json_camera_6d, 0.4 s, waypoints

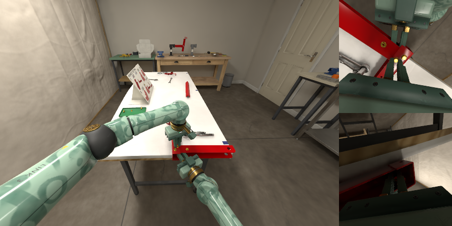R 45 194 584, -49 -51 71, -87 28 -40, 10. L 39 159 575, 0 82 58, -91 24 -34, 10. Base. Head 0 35. Camera 531, 0 -82 -57
{"right": {"position": [0.045, 0.194, 0.584], "rotation": [-0.001, 0.814, 0.581, -0.871, 0.285, -0.401], "gripper": 0.010}, "left": {"position": [0.039, 0.159, 0.575], "rotation": [0.414, 0.524, -0.744, -0.910, 0.242, -0.336], "gripper": 0.010}, "base": [0.000, 0.000, 0.000], "head": [0.001, 0.612]}

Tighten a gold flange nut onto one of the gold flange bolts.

{"right": {"position": [0.046, 0.194, 0.584], "rotation": [-0.001, 0.814, 0.581, -0.871, 0.285, -0.400], "gripper": 0.000}, "left": {"position": [0.043, 0.159, 0.575], "rotation": [-0.433, 0.519, -0.737, -0.901, -0.244, 0.358], "gripper": 0.000}, "base": [0.000, 0.000, 0.000], "head": [0.001, 0.612]}
